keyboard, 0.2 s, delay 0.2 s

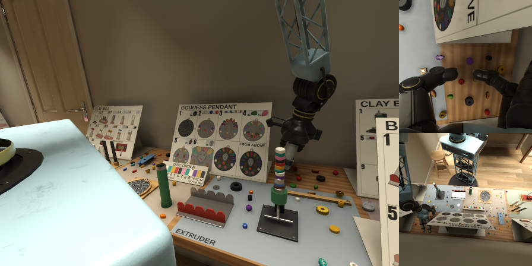R 285 306 617, -17 97 20, 51 -9 86, 27, tips 0 -27 158, 30 125 157, 0 24 160, -30 125 157. Camera 1141, -2 26 97, 100 8 0

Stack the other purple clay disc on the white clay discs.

> f3 w2
